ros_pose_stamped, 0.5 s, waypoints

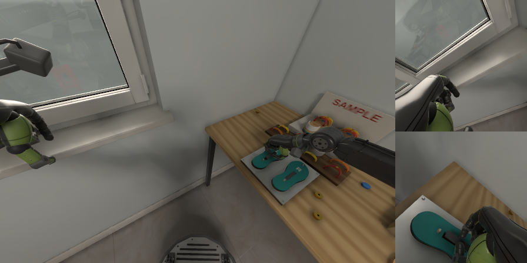R 468 -329 43, 0 0 -100, 87 50 -1, 2, tips 18 33 107, 19 56 108, 7 45 63, -10 43 56, -22 42 51. L 262 299 332, 0 0 -100, -77 -64 0, 38, tips 15 -10 115, 15 -84 116, 6 -44 74, -10 -40 66, -21 -39 59. Base. Head 1 44. Camera 102 1 542, 72 1 -70, 2 -100 0
right_pose: {position: {x: 0.4681, y: -0.3292, z: 0.0433}, orientation: {x: -0.501, y: -0.865, z: 0.002, w: 0.001}}
right_gripper: {position: 0.0020}
right_thumb: {thumb_x: 0.0177, thumb_y: 0.0332, thumb_z: 0.1070}
right_index: {index_x: 0.0185, index_y: 0.0557, index_z: 0.1083}
right_middle: {middle_x: 0.0065, middle_y: 0.0446, middle_z: 0.0627}
right_ring: {ring_x: -0.0103, ring_y: 0.0430, ring_z: 0.0557}
right_little: {little_x: -0.0218, little_y: 0.0416, little_z: 0.0510}
left_pose: {position: {x: 0.2624, y: 0.2991, z: 0.3325}, orientation: {x: -0.907, y: 0.422, z: 0.003, w: 0.001}}
left_gripper: {position: 0.0384}
left_thumb: {thumb_x: 0.0153, thumb_y: -0.0104, thumb_z: 0.1147}
left_index: {index_x: 0.0149, index_y: -0.0836, index_z: 0.1156}
left_middle: {middle_x: 0.0062, middle_y: -0.0439, middle_z: 0.0745}
left_ring: {ring_x: -0.0097, ring_y: -0.0404, ring_z: 0.0659}
left_little: {little_x: -0.0213, little_y: -0.0388, little_z: 0.0593}
base: {forward: 0.0000, left: 0.0000, turn_left: 0.000}
head: {pan: 0.017, tilt: 0.771}

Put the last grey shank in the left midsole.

right_pose: {position: {x: 0.4720, y: -0.3275, z: 0.0298}, orientation: {x: -0.482, y: -0.876, z: 0.006, w: 0.021}}
right_gripper: {position: 0.0000}
right_thumb: {thumb_x: 0.0181, thumb_y: 0.0365, thumb_z: 0.1043}
right_index: {index_x: 0.0198, index_y: 0.0504, index_z: 0.1053}
right_middle: {middle_x: 0.0065, middle_y: 0.0441, middle_z: 0.0629}
right_ring: {ring_x: -0.0101, ring_y: 0.0424, ring_z: 0.0558}
right_little: {little_x: -0.0212, little_y: 0.0410, little_z: 0.0511}
left_pose: {position: {x: 0.2626, y: 0.2991, z: 0.3324}, orientation: {x: -0.907, y: 0.422, z: 0.003, w: 0.001}}
left_gripper: {position: 0.0382}
left_thumb: {thumb_x: 0.0153, thumb_y: -0.0110, thumb_z: 0.1145}
left_index: {index_x: 0.0146, index_y: -0.0830, index_z: 0.1156}
left_middle: {middle_x: 0.0062, middle_y: -0.0439, middle_z: 0.0746}
left_ring: {ring_x: -0.0097, ring_y: -0.0404, ring_z: 0.0660}
left_little: {little_x: -0.0205, little_y: -0.0382, little_z: 0.0585}
base: {forward: 0.0000, left: 0.0001, turn_left: 0.000}
